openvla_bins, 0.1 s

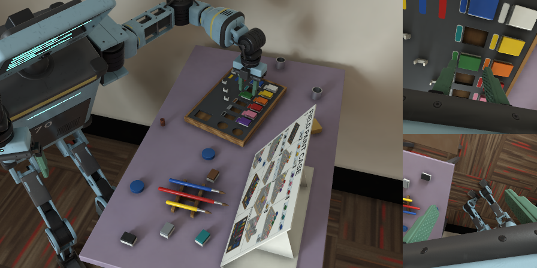R -408 91 945, 1 70 71, -98 14 -13, 110. L 171 -165 1562, 2 69 72, 84 38 -39, 44. Base. Camera 1060, -1 -70 -71

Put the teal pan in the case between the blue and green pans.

128 128 128 128 128 128 255 124 129 111 128 135 138 122 128 128 128
